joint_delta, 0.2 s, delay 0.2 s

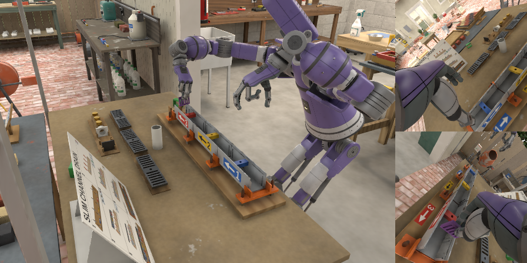R joints 124 42 -87 70 124 -77 -76, 588 -167 168, 17 3 -98, -16 99 0, 1, tips 15 38 124, 23 54 125, 7 54 125, -10 43 55. L joints 148 74 -84 106 93 -87 24, 477 324 318, 0 0 -100, -98 17 0, 78, tips 15 0 124, 24 -93 125, 6 -93 125, -10 -40 66. Torso joints 398. Base. Camera 908 1190 728, -24 -85 -47, -96 27 0

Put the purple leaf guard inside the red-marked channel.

R481497501490501507502499t502516494i498491497m499492496r500500500 L500500500500500500500501t500500500i500500500m500500500r500500499 B500500500
